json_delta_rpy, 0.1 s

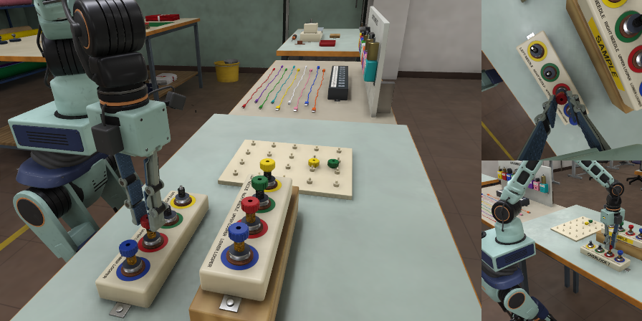R 385 -327 955, 0 0 -100, 97 -24 0, 24. Base. Camera 661 -720 1277, -26 85 -46, 96 27 -3

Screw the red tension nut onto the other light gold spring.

{"arm": {"rotation": {"roll": 0.2, "pitch": 0.0, "yaw": -11.3}, "grip": 0.00}}
